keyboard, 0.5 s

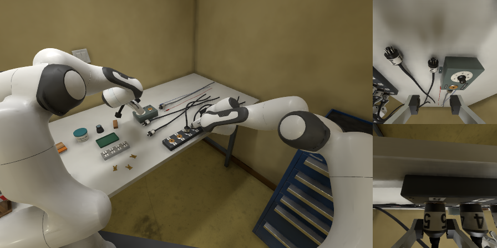R 89 626 848, -49 72 49, -70 1 -71, 31. L -291 561 854, 30 91 28, -69 0 72, 45. Camera 1528, 0 61 79, 100 0 0

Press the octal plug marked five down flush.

R> z13
